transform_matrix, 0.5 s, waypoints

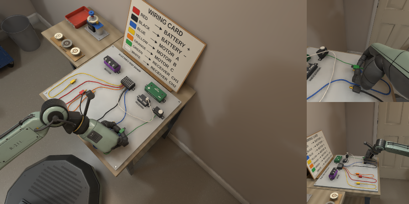R 458 -287 15, 48 -20 -86, -38 -92 0, 2, tips 23 40 128, 24 68 131, 8 53 82, -13 50 72. Base. Camera 315 -431 717, 42 12 -90, 45 -89 9
matrix: 0.792 -0.381 0.478 0.458 -0.327 -0.925 -0.195 -0.287 0.516 -0.001 -0.857 0.015; gripper: 0.002; thumb: 0.023 0.040 0.128; index: 0.024 0.068 0.131; middle: 0.008 0.053 0.082; ring: -0.013 0.050 0.072
base: 0.000 0.000 0.000

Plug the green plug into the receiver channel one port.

matrix: 0.935 -0.186 0.302 0.472 -0.117 -0.966 -0.232 -0.279 0.335 0.182 -0.925 0.065; gripper: 0.001; thumb: 0.023 0.051 0.123; index: 0.027 0.055 0.124; middle: 0.008 0.053 0.078; ring: -0.013 0.051 0.070
